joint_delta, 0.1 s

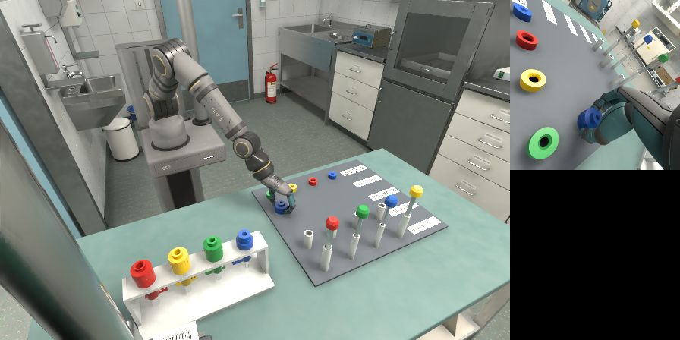R joints -10 39 17 100 -28 7 14, 525 242 25, 0 0 -100, 84 54 0, 32, tips 13 18 104, 18 62 105, 4 62 105. Torso joints 573. Base. Camera 1063 -58 595, -76 31 -58, 40 92 -3

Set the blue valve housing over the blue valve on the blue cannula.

R536468536494513545488485t501512498i500492498m500495499 B500500500
